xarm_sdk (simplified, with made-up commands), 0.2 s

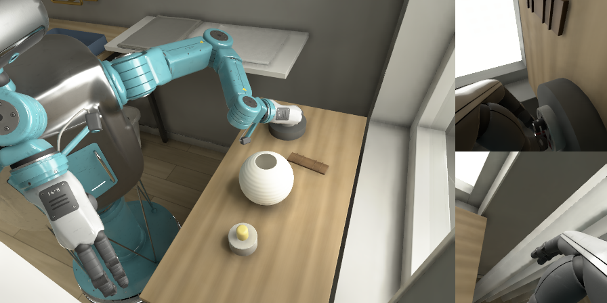R 507 49 235, 0 0 -100, 100 0 0, 96, tips 15 -12 123, 21 106 124, 4 106 125. L 264 626 57, -58 62 -53, -73 -69 0, 2, tips 15 -33 125, 16 -55 126, 6 -45 63. Base. Camera 798 122 640, -62 32 -71, 53 84 -9
right.set_servo_cartesian([506.5, 48.9, 234.9, -179.9, 0.0, 89.9])
right.set_gripper_position(850)
right.move_thumb(15.0, -12.0, 123.1)
right.move_index(21.2, 105.6, 124.3)
right.move_middle(4.0, 106.3, 125.3)
left.set_servo_cartesian([264.3, 626.4, 56.5, -179.9, 57.8, -46.5])
left.set_gripper_position(22)
left.move_thumb(15.3, -32.6, 124.5)
left.move_index(16.0, -55.3, 125.8)
left.move_middle(6.2, -44.9, 62.5)
base.move(0.0, 0.0, 0.0)

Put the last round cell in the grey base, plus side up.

right.set_servo_cartesian([506.3, 48.7, 235.1, -179.9, 0.0, 89.9])
left.set_servo_cartesian([264.3, 626.4, 55.5, -179.9, 57.8, -46.5])
left.set_gripper_position(0)
left.move_thumb(15.3, -31.6, 124.5)
left.move_index(16.0, -54.3, 125.8)
left.move_middle(6.2, -44.8, 62.3)
base.move(0.1, -0.1, 0.0)
